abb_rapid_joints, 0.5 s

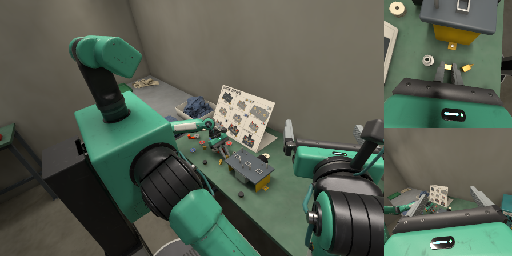R joints 15 44 62 135 -71 89 3, 352 -413 577, 78 63 -7, 62 -78 -8, 110. L joints 26 38 -44 98 -109 69 -55, 525 139 27, 2 -57 -82, -100 -1 -1, 17. Torso joints 778. Base. Camera -4 -575 851, 37 74 -56, 82 -54 -18
T_ROB_R: MoveAbsJ [14.9,44.1,61.6,135.0,-71.2,88.6,3.3], vmax, fine, tool0;
T_ROB_R: g_MoveTo 110.0;
T_ROB_L: MoveAbsJ [25.9,37.7,-44.4,98.4,-108.5,69.5,-54.8], vmax, fine, tool0;
T_ROB_L: g_MoveTo 17.3;
Set_torso [777.7];
Set_base [0.0,0.0,0.0];

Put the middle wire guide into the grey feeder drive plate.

T_ROB_L: MoveAbsJ [27.1,38.6,-43.7,101.8,-108.4,71.3,-50.7], vmax, fine, tool0;
T_ROB_L: g_MoveTo 8.9;
Set_base [0.0,0.1,0.0];
